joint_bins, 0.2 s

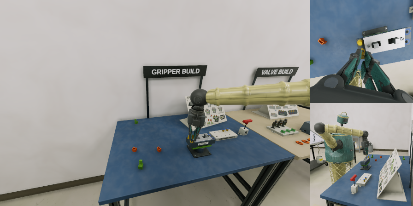R joints 142 49 46 120 -62 -76 -106, 609 -236 156, -1 0 -100, -34 -94 0, 11. Torso joints 524. Base. Camera 143 -4 559, 92 -3 -39, -3 -100 0

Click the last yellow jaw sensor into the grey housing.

127 128 127 129 127 129 128 0 128 128 128 128
